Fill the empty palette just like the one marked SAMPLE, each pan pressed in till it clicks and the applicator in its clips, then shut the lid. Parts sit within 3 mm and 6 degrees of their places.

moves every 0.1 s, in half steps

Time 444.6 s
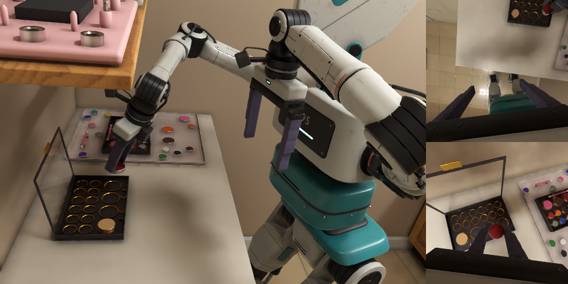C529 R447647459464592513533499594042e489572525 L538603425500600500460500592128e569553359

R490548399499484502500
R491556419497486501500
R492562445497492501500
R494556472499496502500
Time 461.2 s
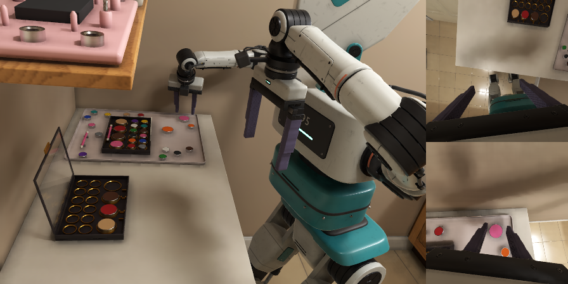C529 R488663596503592539600500492053e557601596 L538603425500600500460500592128e569554359

hold
hold
R498516499
R498530499
R500532500
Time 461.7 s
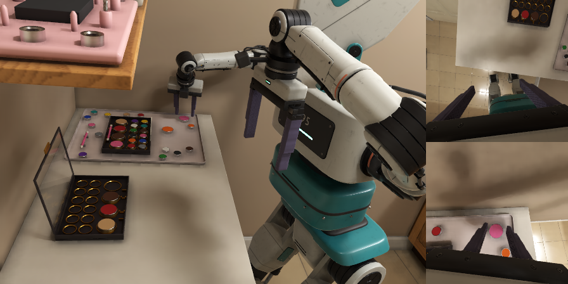C529 R488666596503592539600500492053e557601596 L538603425500600500460500592128e569554359

R500524500
R500514500
hold
R500500500
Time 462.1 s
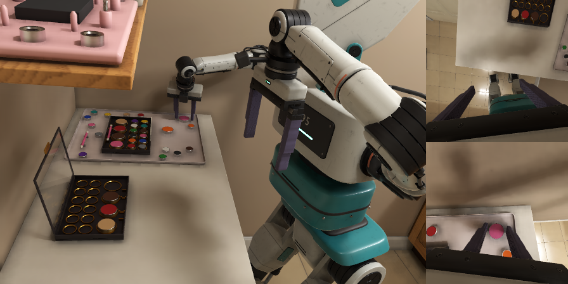C529 R488670596503592539600500493053e556600596 L538603425500600500460500592128e569554359

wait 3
R500500500500500500460
R500500500500500500460
R500500500500500500460
hold
hold
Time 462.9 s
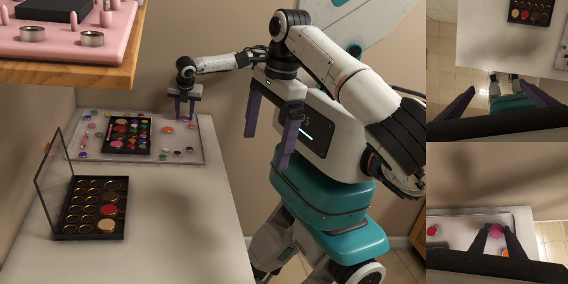C529 R488670596503592539600500493042e556600596 L538603425500600500460500592128e569554359

R500500500500500500490
R500490500500500500490
R500472500500500500490
R495456485500498500500
